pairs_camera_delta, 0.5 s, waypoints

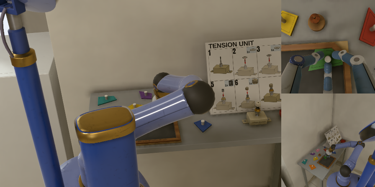R 95 88 1683, 5 51 86, 87 40 -29, 21, tips 0 -18 147, 16 9 147, -15 9 146. Camera 994, -7 -85 -52

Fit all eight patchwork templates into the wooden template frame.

position x=+4 y=-56 z=+1 rotation rx=-0.3 ry=-2.9 rz=-1.9 grip=+10 thumb thumb_x=+0 thumb_y=-5 thumb_z=+0 index index_x=+4 index_y=+2 index_z=+0 middle middle_x=-5 middle_y=+3 middle_z=+1
